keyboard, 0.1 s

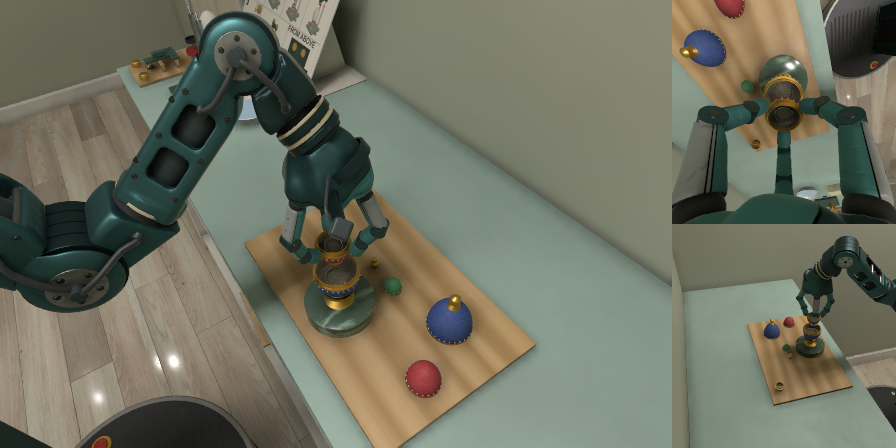R -28 400 339, -1 100 0, -94 -1 35, 42, tips 0 -30 152, 25 15 152, -25 14 152. Camera 557, -4 74 68, 100 6 0

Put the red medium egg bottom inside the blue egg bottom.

> f1 x15
